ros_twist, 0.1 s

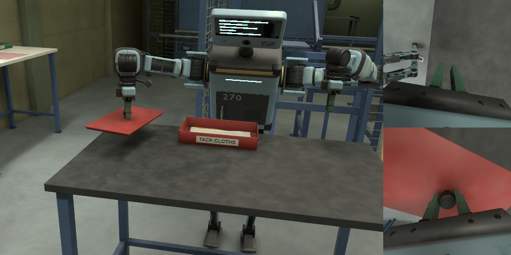R 580 -443 115, 1 -2 -100, 90 43 0, 33. L 419 360 163, 0 0 -100, 100 0 0, 17. Base. Camera 1932 33 578, -93 -15 -34, -17 99 4

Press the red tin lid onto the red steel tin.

right_twist: {linear: {x: -0.057, y: 0.170, z: -0.008}, angular: {x: -0.02, y: 0.00, z: -0.62}}
right_gripper: {position: 0.016}
left_twist: {linear: {x: 0.000, y: 0.000, z: 0.000}, angular: {x: 0.00, y: 0.00, z: 0.00}}
left_gripper: {position: 0.017}
cmd_vel: {linear: {x: 0.000, y: 0.000}, angular: {z: 0.00}}
